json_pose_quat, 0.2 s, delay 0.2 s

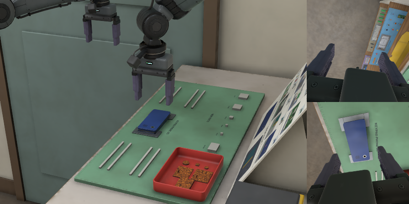R 159 -292 93, 0 0 -100, 0 -100 0, 80. L 463 17 126, 0 0 -100, 0 -100 0, 94. Base. Camera -965 -754 661, 83 34 -43, 37 -93 -2
{"right": {"position": [0.159, -0.292, 0.093], "rotation": [0.002, -1.000, 0.002, -0.002], "gripper": 0.080}, "left": {"position": [0.463, 0.017, 0.126], "rotation": [0.000, 1.000, 0.000, 0.000], "gripper": 0.094}, "base": [0.000, 0.000, 0.000]}

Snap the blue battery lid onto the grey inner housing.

{"right": {"position": [0.159, -0.293, 0.132], "rotation": [0.001, -1.000, 0.002, -0.001]}}
